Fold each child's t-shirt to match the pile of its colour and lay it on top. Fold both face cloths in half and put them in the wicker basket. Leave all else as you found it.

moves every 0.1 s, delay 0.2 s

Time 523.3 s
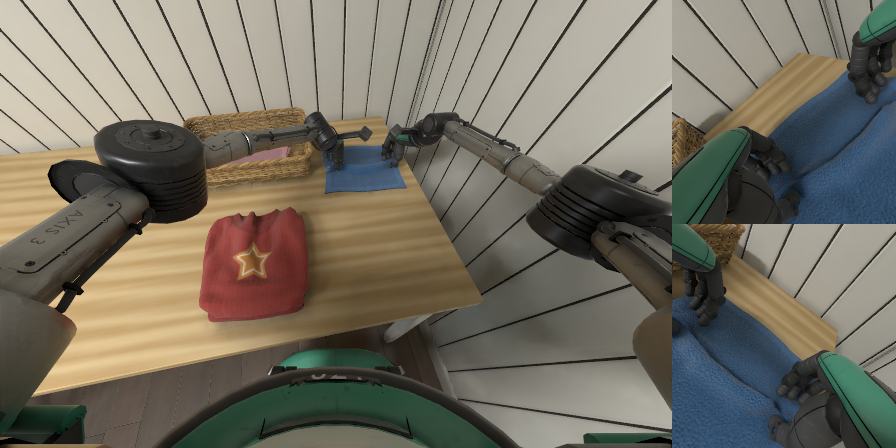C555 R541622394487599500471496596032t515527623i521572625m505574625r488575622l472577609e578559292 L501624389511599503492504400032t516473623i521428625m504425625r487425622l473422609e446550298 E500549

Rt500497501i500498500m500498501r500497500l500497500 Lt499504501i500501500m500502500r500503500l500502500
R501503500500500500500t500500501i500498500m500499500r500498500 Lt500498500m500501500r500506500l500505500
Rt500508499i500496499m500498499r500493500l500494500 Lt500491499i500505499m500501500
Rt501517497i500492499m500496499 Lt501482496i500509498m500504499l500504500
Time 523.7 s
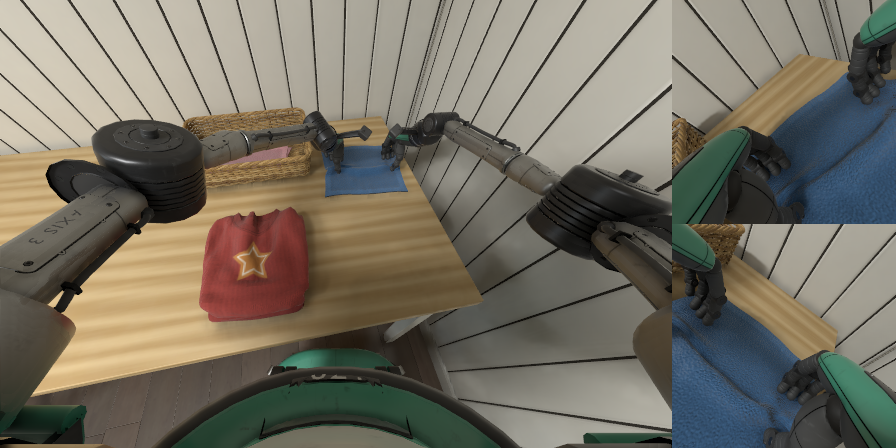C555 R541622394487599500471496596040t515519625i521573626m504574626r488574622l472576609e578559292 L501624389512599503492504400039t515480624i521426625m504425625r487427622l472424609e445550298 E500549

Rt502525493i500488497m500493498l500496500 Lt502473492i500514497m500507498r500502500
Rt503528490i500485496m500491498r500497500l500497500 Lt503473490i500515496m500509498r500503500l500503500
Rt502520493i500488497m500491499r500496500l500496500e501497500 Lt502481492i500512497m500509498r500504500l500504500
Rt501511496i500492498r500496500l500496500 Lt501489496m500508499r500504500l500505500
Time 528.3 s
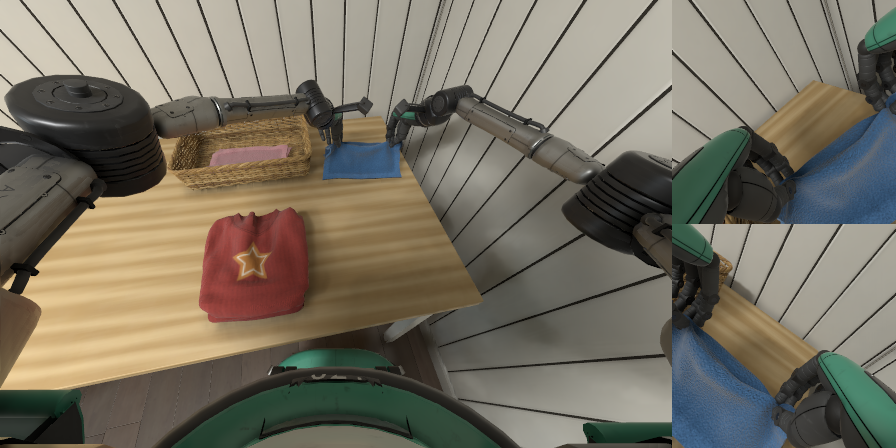C555 R540604395485598508472488595003t516542622i518560626m504560626r487553622l472555609e586553290 L500604391514598512491513401001t517455622i520438626m504440625r488446622l473444609e435538299 E500549

R497480502504501500500e505491500 L497481503504501500500
R497480502504500500500e504491500 L496480503504501501500
R497480502503500500500e503493500 L497480503504501501500
R497480503503501501500e502494500 L497480504504501500500
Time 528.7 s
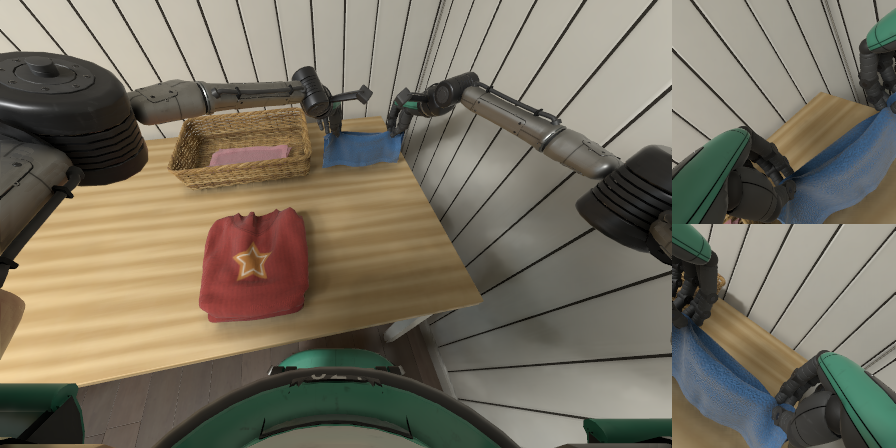C555 R539596396484598514474482595003t516543622i518560626m504560626r487553622l472555609e589550289 L499596392513598517490518402001t517455622i520438626m504440625r488446622l473444609e433533299 E500549

R497482503504501501500t503527486e502494500 L497482504503501500500
R496481503504501501500 L496480504503500500500
R496481502504500500500 L496482503504500500500
R496482502504500500500 L496483503504501500500
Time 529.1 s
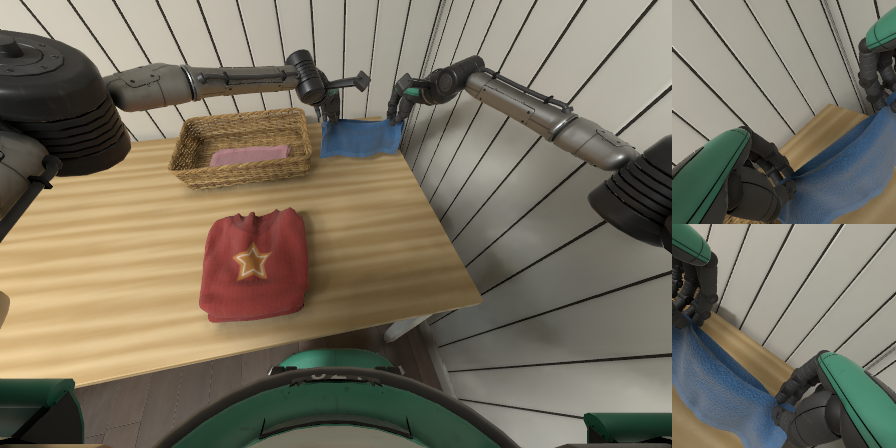C555 R538588398484597520475477594003t516543622i518560626m504560626r487553622l472555609e589547289 L497588395513597522489523403001t517455622i520438626m504440625r488446622l473444609e431530298 E500549

R496483502504501500500 L495483504504501500500
R494484502504501500500 L494483504504501500500
R493484503505501500500 L493484503505501500500
R491484502505501501500 L491484503505501501500
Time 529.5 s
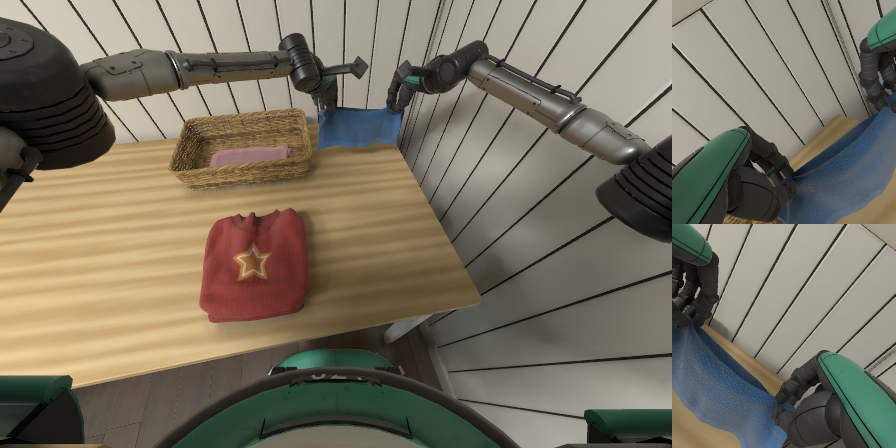C555 R536580399484595525475471593003t516543622i518561626m504561626r487553622l472555609e590546290 L495580396513595527488529405001t517455622i520438626m504440625r488446622l473444609e428527298 E500549

R490484501505501501500 L490484503505501501500
R490485501505502500500 L490485503505501500500
R490487501504502500500 L489488503504501500500
R490489501504501500500 L489489503504502500500
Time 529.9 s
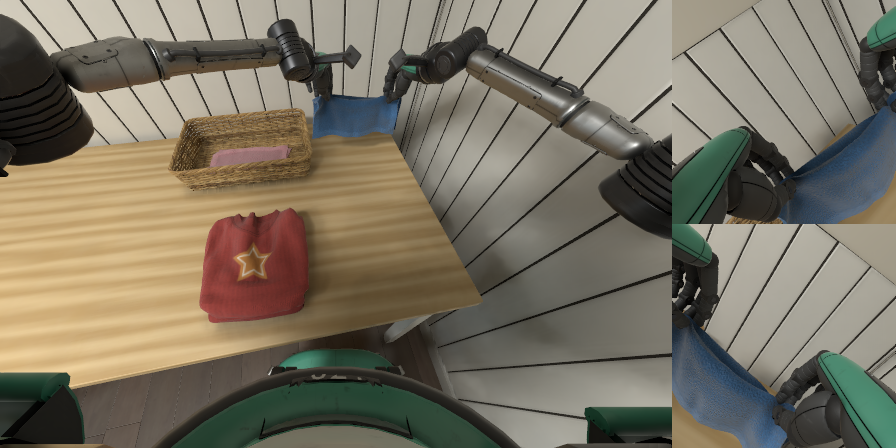C555 R532574400484593533477464591003t516543622i518561626m504561626r487553622l472555609e589545290 L492574398513593534486536408001t517455621i520438626m504440625r488446622l473444609e423525296 E500549

R489490501504501500500 L489490502504501500500e490495496
R488491500504501500500 L488491501504501500500e489496496
R487492499504501500500 L486492501504501500500e488498496
R486493499504501500500r500499500 L485494501504501500500e488499496
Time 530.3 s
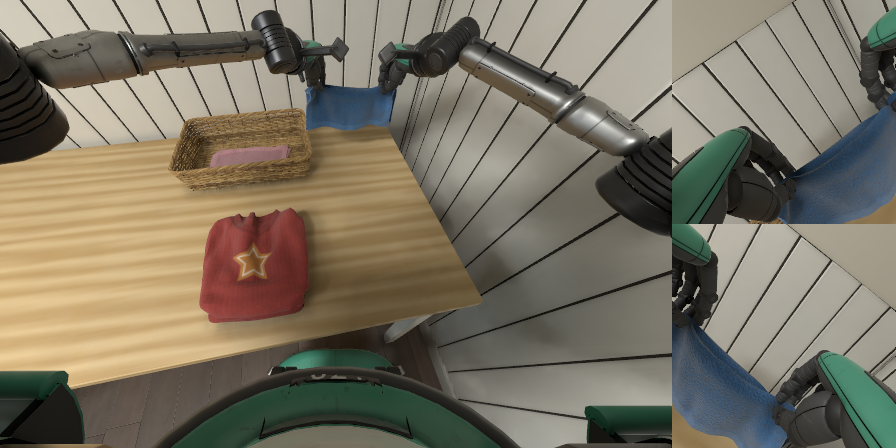C555 R528569401485591538479459589003t516544622i518561626m504561626r487553622l472555609e588544291 L487569399513591540485541410001t517455621i520438626m504440625r488446622l473444609e419524295 E500549

R486494498504501500500e496498502 L486494500503501500500
R487495498504501501500 L486494500503501500500
R489495498504501501500 L489495500504501500500
R491497499503501500500 L491498499503501500500
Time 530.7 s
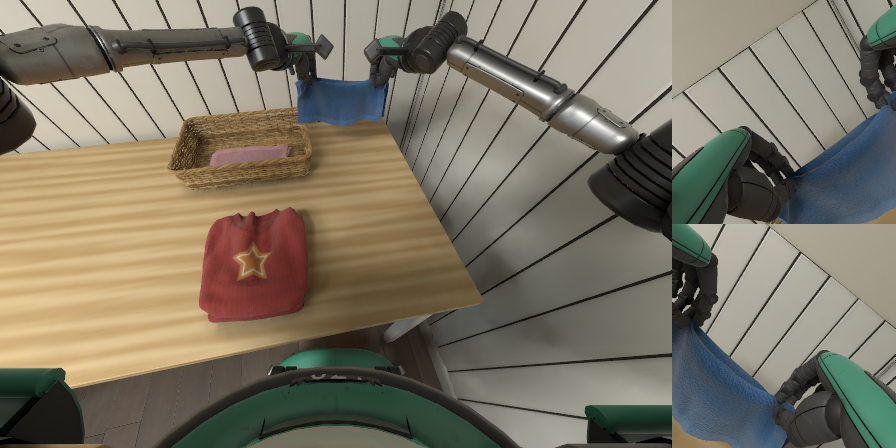C555 R522566401485589544480454587003t516544622i518561626m504561626r487552622l472555609e586544292 L481566400514589544483546413001t517455621i520438626m504440625r488446622l473444609e414523292 E500549

R495497500 L495498500502501500500
hold
hold
hold
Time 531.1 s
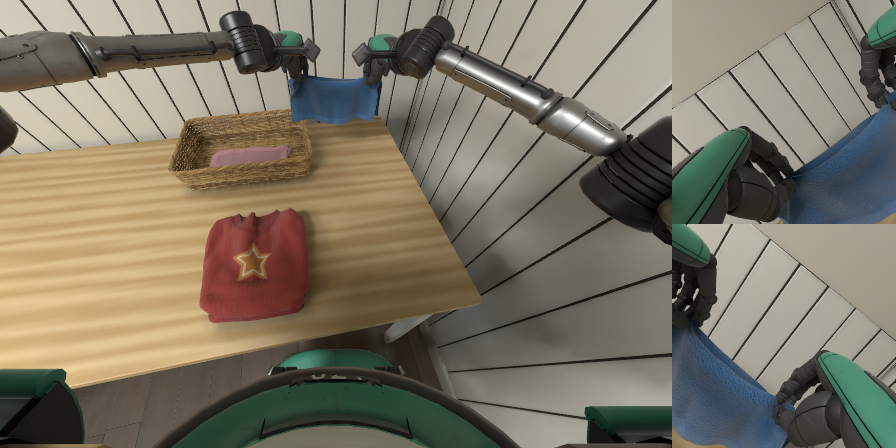C555 R519565401485587547481451585002t516544622i518561626m504561626r487552622l472555609e585545292 L478565400515587547482549415001t517454621i520437626m504440625r488446622l473444609e411524292 E500549

hold
hold
R501500499
hold
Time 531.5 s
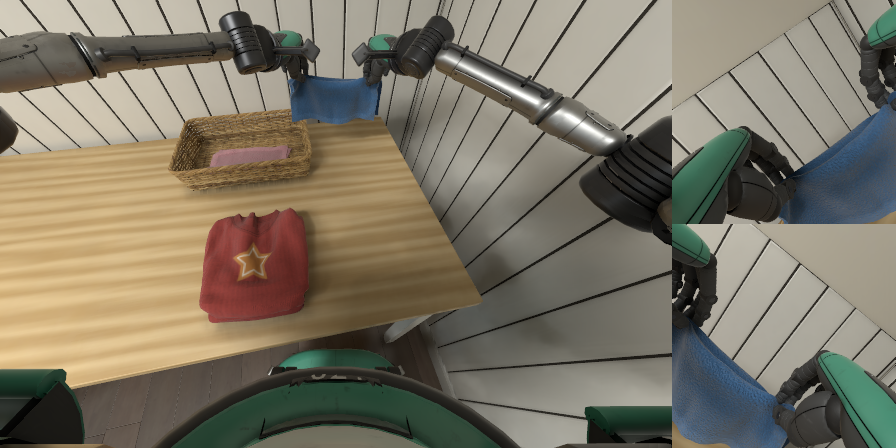C555 R519565401485587547481451585002t516544622i518561626m504561626r487552622l472555609e585545292 L478565400515587547482549415001t517454621i520437626m504440625r488446622l473444609e411524292 E500549

hold
hold
hold
hold
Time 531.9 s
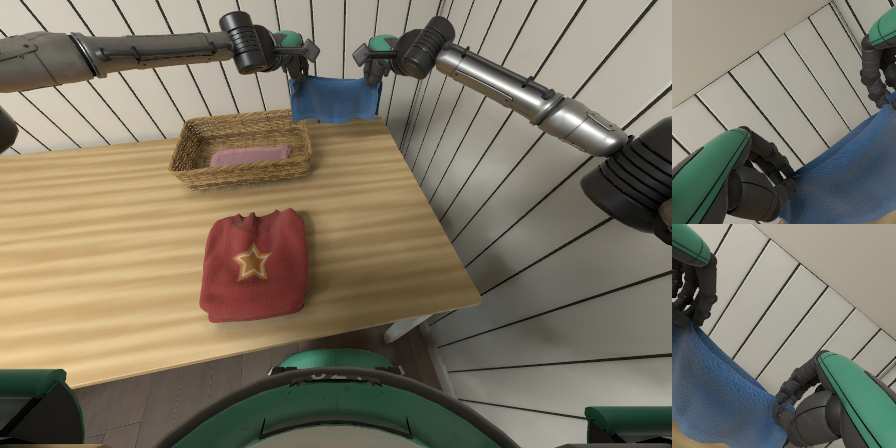C555 R519565400485587547481451585002t516544622i518561626m504561626r487552622l472555609e586545292 L478565400515587547482549415001t517454621i520437626m504440625r488446622l473444609e411524292 E500549

hold
hold
hold
hold
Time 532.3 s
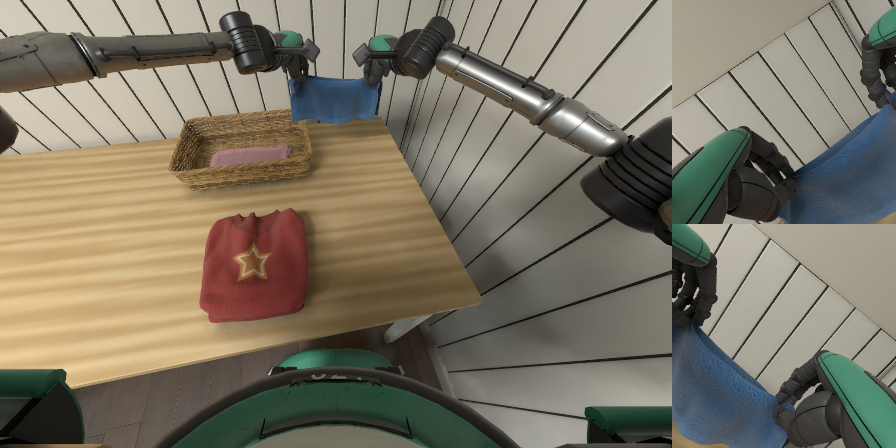C555 R519565400485587547481451585002t516544622i518561626m504561626r487552622l472555609e586545292 L478565400515587547482549415001t517454621i520437626m504440625r488446622l473444609e411524292 E500549

hold
hold
B500501501
B500509507
B500522517
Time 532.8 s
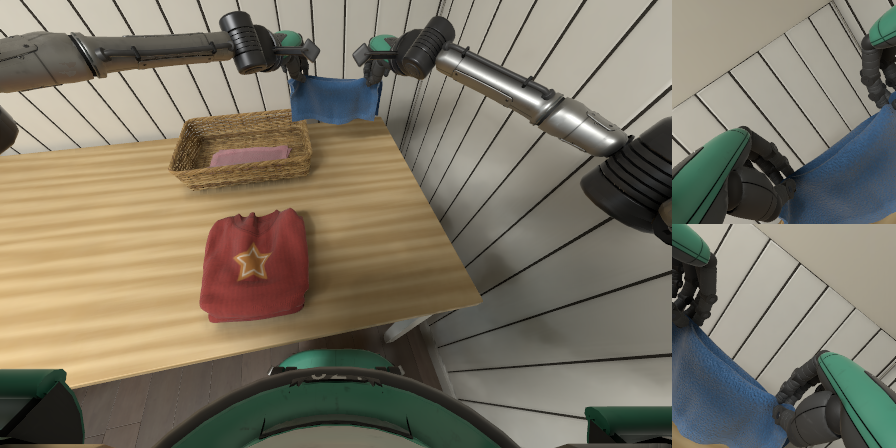C555 R519565400485587547481451585002t516544622i518561626m504561626r487552622l472555609e585545292 L478565400515587547482549415001t517454621i520437626m504440625r488446622l473444609e411524292 E500549

B499536527
R491499500 B499546535
B499551540
Rt503526486 B498551540
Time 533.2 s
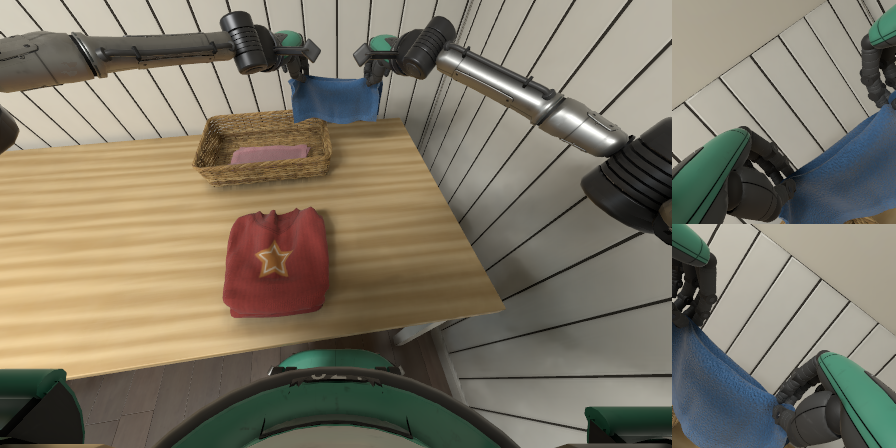C555 R519565400485587547482451585002t516544622i518561626m504561626r487552622l472555609e585545292 L478565400514587547482549415001t517454621i521437626m504440625r488446622l473444609e411524291 E500549

B498545535
B499534527
B500521517
hold
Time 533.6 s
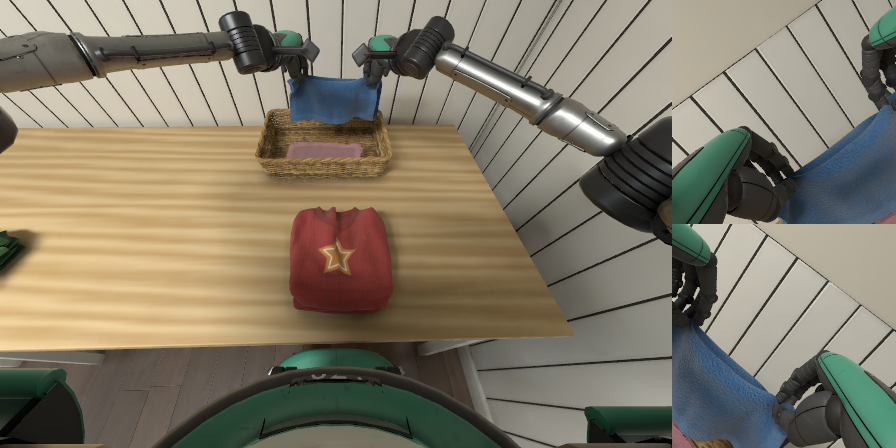C555 R519565400486587547481451585002t517544622i518561626m504561626r487552622l472555609e587545292 L478565400515587547482549415001t517454621i521437626m504440625r488446622l473444609e413524292 E500549

Li499523491
Ri502477491
hold
hold
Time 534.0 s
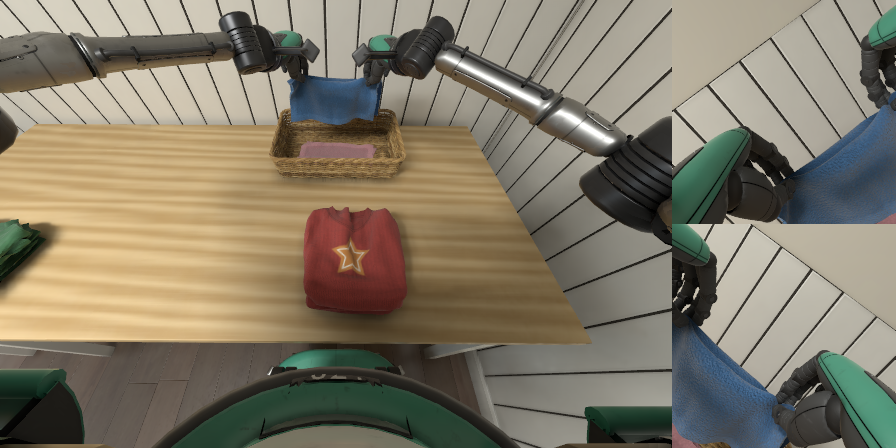C555 R519565400485587547482451585002t518544622i521561626m504561626r487552622l472555609e585545292 L478565400515587547481549415001t516454621i519437626m504440625r488446622l473444609e411524291 E500549

Rt501527486l500499500
Ri492482492m500487494
hold
Rr500499500
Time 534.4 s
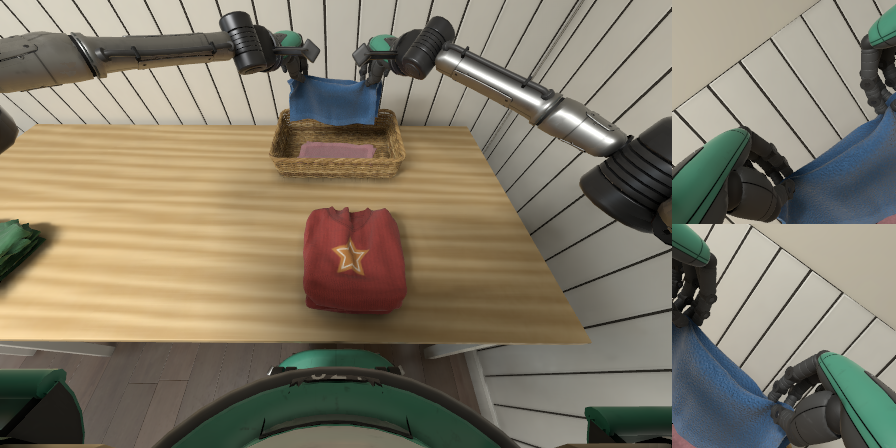C555 R519565400485587547481451585000t517544622i525558626m504560626r487552622l472554609e586545292 L478565400515587547482549415001t516454621i519437626m504440625r488446622l473444609e412524292 E500549

Ri499479491
hold
hold
R501503504501500500500t507527486 L500503504502500500500
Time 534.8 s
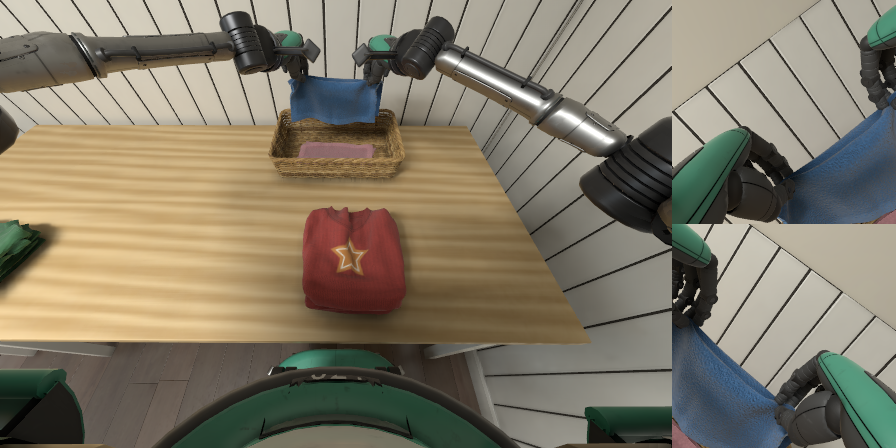C555 R519565400485587547481451585001t512544622i517559626m502561626r487552622l472554609e585545292 L478565400515587547482549415001t516454621i519437626m504440625r488446622l473444609e412524292 E500549

R502507509503500500500 L501506509503500500500
R502511513504500500500 L500510513503500500500
R502512515504500500500 L500511516503499500500
R502513517503501500500 L500514519504499500500
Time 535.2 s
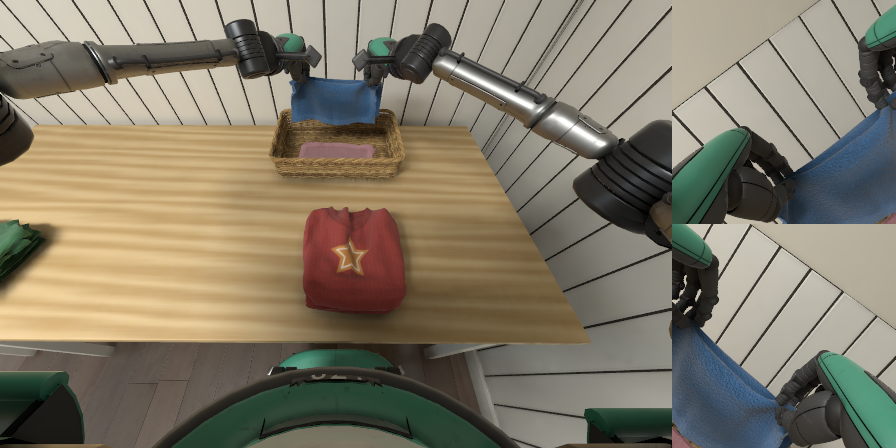C555 R519568404485585550481448583001t512544622i517559626m502561626r487552622l472554609e583547293 L478567404515585550481552417001t516454621i519437626m504440625r488446622l473444609e414527293 E500549

R503515519503501500500 L500514520504500500500
R503516519504500500500 L500515520504500500500
R503516519504500500500l500499500 L500515519504499500500
R503516517504500500500m502486494 L500516517504499500500
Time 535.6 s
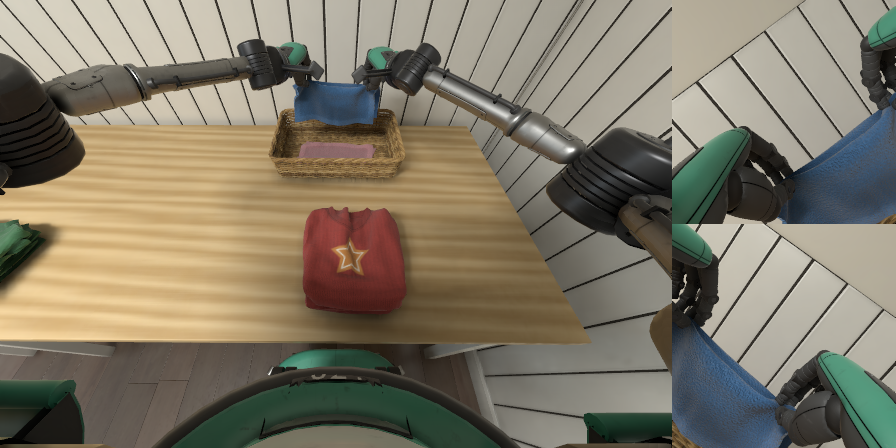C555 R520574412485583554481444581001t512545622i517559626m502561627r487552622l472554609e577550294 L479573412515583554481556419001t516454621i519437627m504439625r488446622l473444609e421533296 E500549

R502517514504500500500 L500516515504500500500
R502516510504501500500 L499516511504500500500
R502515507504501500500 L499515507504499500500l500501500
R501515503 L498515504m501511495r500501500
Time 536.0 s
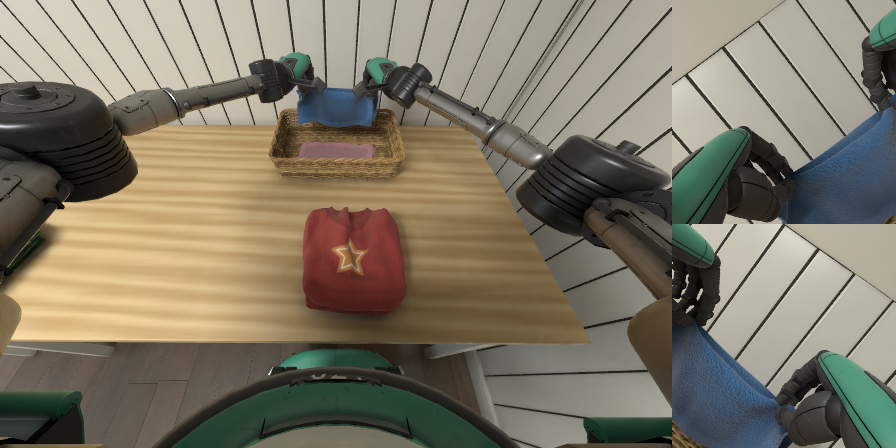C555 R520580418485580558482440578001t512545622i517559626m502561627r487552622l472553609e570553296 L480580418515580558481560422001t516454621i519437627m504439626r488446622l473444609e428541298 E500549

R501514501 L498514502
R501514501 L498514501
R501514500 L499514500
R501513500 L498513500
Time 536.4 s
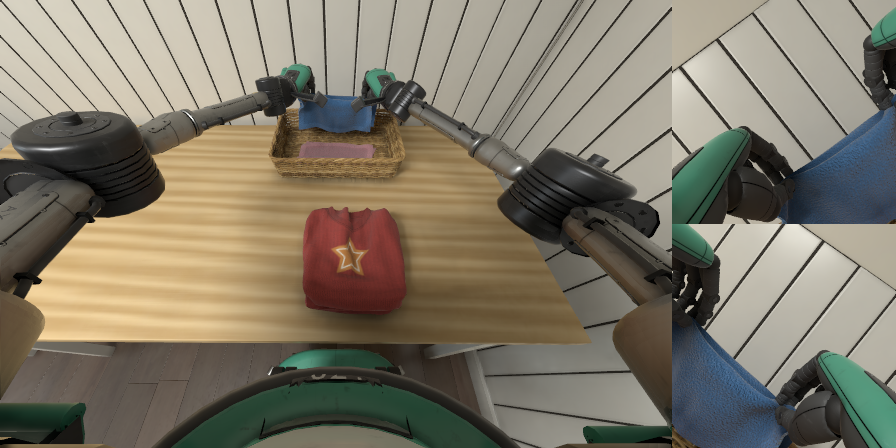C555 R520587420485578560482438576001t512545622i517559626m502561627r487552622l472553609e567557295 L480587420515579560482562424001t516454621i519437627m504439626r488447622l473445609e432547297 E500549

R501512500 L498512500
R501510498498500499500 L498511499498500500500
R501510497496500499500 L498509497496500500500
R501507495496500500500 L498507495496500500500
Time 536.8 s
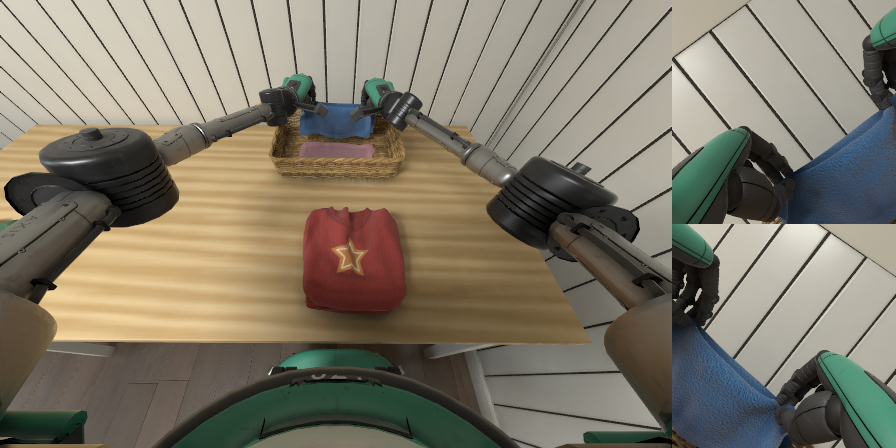C555 R520592419485579559481439577001t512545622i517559626m502561627r487552622l472553609e565559295 L480592419515579559482561423001t516454621i519437627m504439626r488447622l473445609e434551297 E500549

R501507492495500500500 L498507493496499500500
R501507490495500500500 L498507491495499500500e492491501
R501507489495501500500e511497499 L498507489495500500500
R501507489495501500500 L498507489495500501500
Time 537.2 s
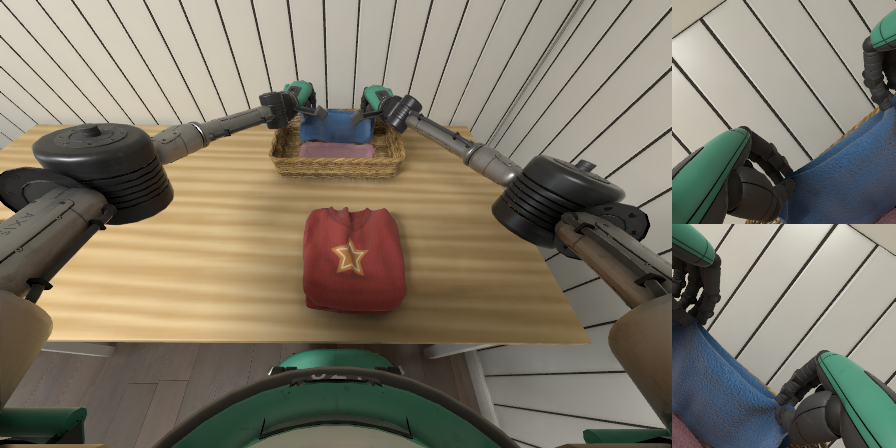C555 R521596416485583554481444581001t512545622i517559626m502561627r487552622l472553609e568558295 L480596416515583554482556419001t516454621i519437627m504439626r488447622l473445609e432548297 E500549

R501507490495500500500 L499509490495500501500
R500509490494500500500 L499509491494500500500
R501509490493500500500 L499509491493499500500
R500509490492500500500 L498509490492499500500
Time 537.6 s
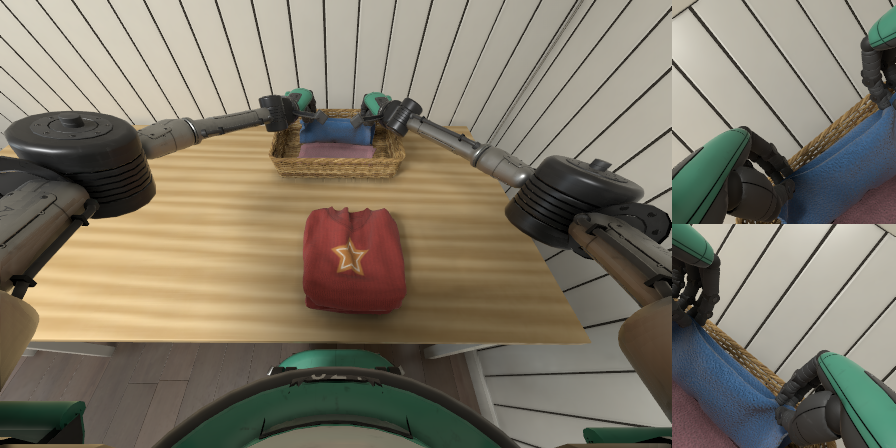C555 R521600412485587547482450585001t512544622i517559626m502561627r487552622l472553609e571558294 L480600412515587547481549415001t516454621i519437627m504439625r488447622l473445609e429546297 E500549

R501510490492500500500 L498509490492500500500
R501510490492500500500 L499510490492500500500
R501510491492500500500 L499510491492500500500
R501510491492500500500 L499510491492500500500
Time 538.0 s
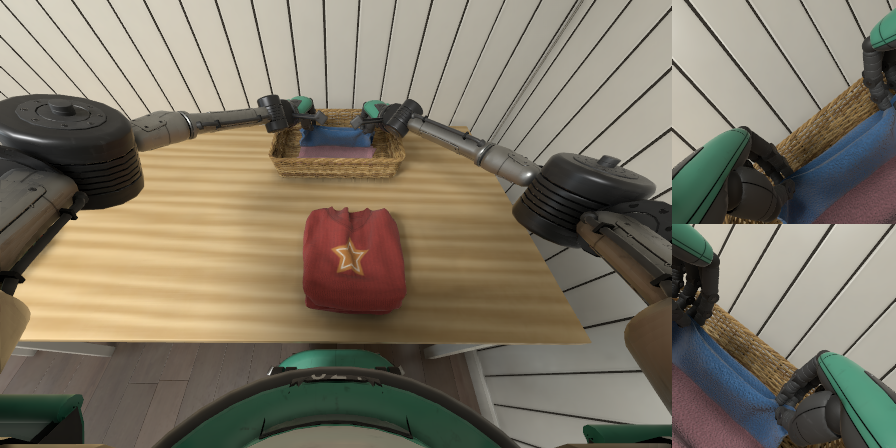C555 R521604407485592537482460590001t512544622i517559626m502561627r487552622l472553609e573556294 L480604408515592537482539410001t516455621i519437626m504440625r488447622l473445609e429542298 E500549

R501509491492500499500 L499509492493500500500
R501509492493500499500 L499509492493500500500i500524491
R500509492493500500500 L499509492493500500500
R500510492493500500500i502478491 L499509492494500501500
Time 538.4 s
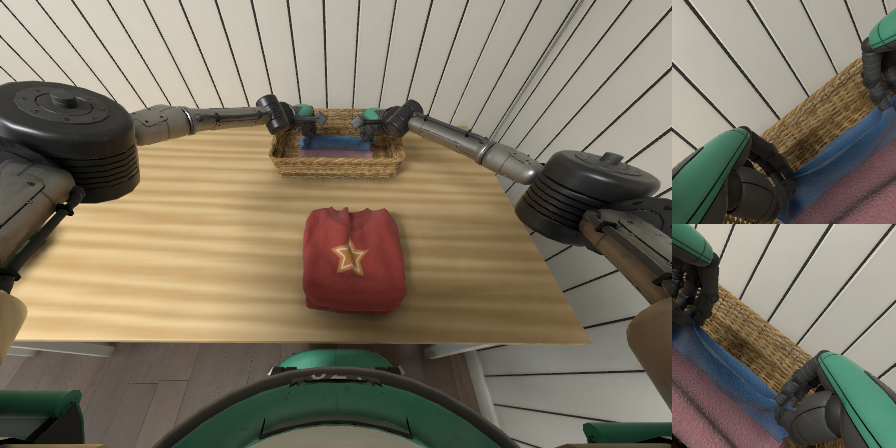C555 R521609404486595527482470594001t512544622i517559626m503560627r487552622l472553609e572556294 L480609404515595527482529406001t516455622i518438626m504440625r488447622l473445609e430540298 E500549

R501510492494500500500t507528485 L499510492494500501500t503474486
R501510492494500500500 L499510493494499500500i504523491
R501510492494500500500r500499499 L498509493494499500500
R501509493493500500500m502486494 L499509493493500500500
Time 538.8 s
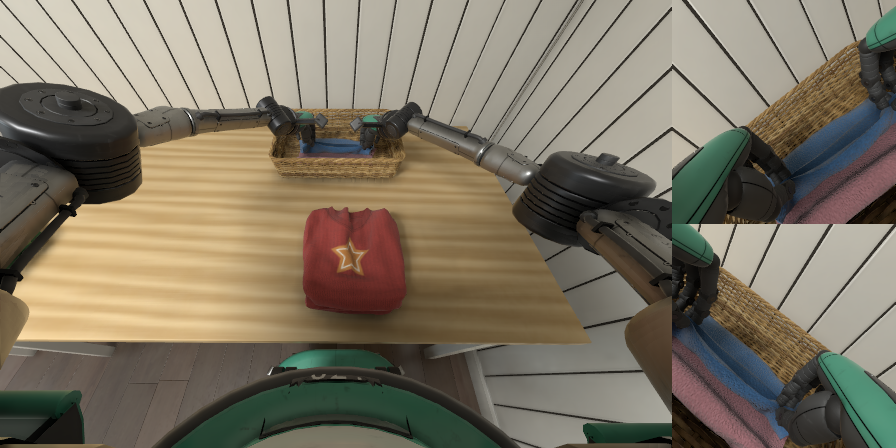C555 R520613400485597518482479596001t512544622i516559626m503560627r487552622l472553609e572556294 L480613400515597518482521404001t516455622i516439626m504440625r488447622l473445609e430541298 E500549

R501508494493500500500 L499508495494500500500
R501506496494500500500 L500506496494500500500
R500506497495500500500 L500505496494500500500
R500504497496500499500
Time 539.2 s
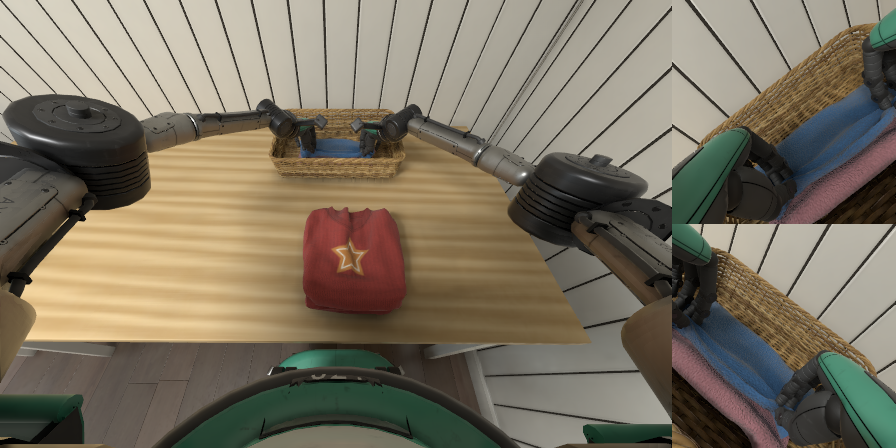C555 R521617397485598509482488598001t512544622i517559626m503560627r487551622l472553609e570557295 L479617397515599509482512402001t518455622i519439626m504441625r488447622l473445609e431544298 E500549

L500501499499500500500
hold
hold
R501500500502500500500 L499497501502500500500
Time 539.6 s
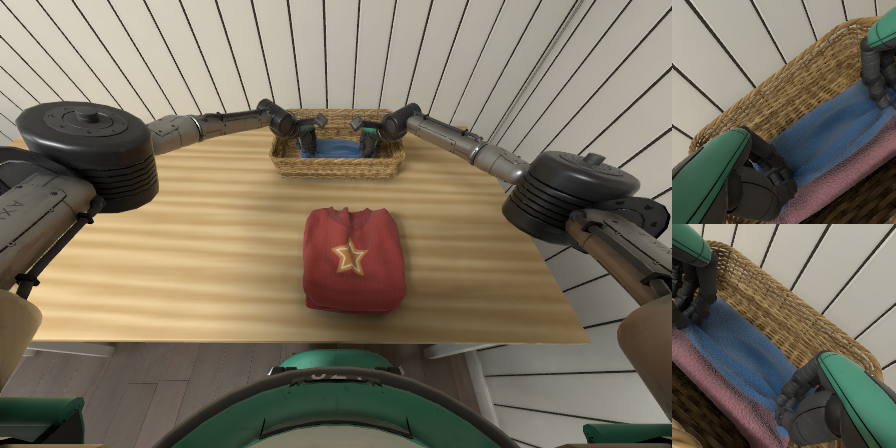C555 R521617397485599506481491598001t512544622i517559626m503560627r487551622l472553609e569557295 L480618397515599506482509402001t518456622i519439626m504441625r488447622l473445609e432545298 E500549

R501497501504500500500 L499495502504500500500
R500495502505500500500 L500493503505500500500
R500493503505500500500 L500492503505500500500
R500491504505500500500 L500490504505500500500
